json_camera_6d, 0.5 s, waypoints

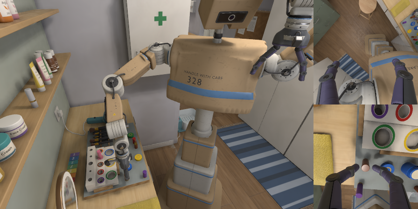R -157 357 871, 0 84 54, -34 -51 79, 31, tips 0 -24 146, 0 24 146. L 420 -107 594, 0 84 54, -93 -20 32, 126, tips 0 75 146, 0 -74 147. Base. Camera 1620, -1 -84 -54
{"right": {"position": [-0.157, 0.357, 0.871], "rotation": [-0.940, 0.187, -0.284, -0.340, -0.509, 0.791], "gripper": 0.031, "thumb": [0.000, -0.024, 0.146], "index": [0.000, 0.024, 0.146]}, "left": {"position": [0.420, -0.107, 0.594], "rotation": [-0.379, 0.504, -0.776, -0.925, -0.202, 0.321], "gripper": 0.126, "thumb": [0.000, 0.075, 0.146], "index": [0.000, -0.074, 0.147]}, "base": [0.000, 0.000, 0.000]}

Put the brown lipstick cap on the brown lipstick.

{"right": {"position": [-0.157, 0.362, 0.874], "rotation": [-0.941, 0.186, -0.284, -0.340, -0.508, 0.792], "gripper": 0.023, "thumb": [0.000, -0.022, 0.146], "index": [0.000, 0.020, 0.146]}, "left": {"position": [0.420, -0.107, 0.594], "rotation": [-0.379, 0.505, -0.775, -0.925, -0.202, 0.321], "gripper": 0.126, "thumb": [0.000, 0.075, 0.146], "index": [0.000, -0.074, 0.147]}, "base": [0.000, 0.000, 0.000]}
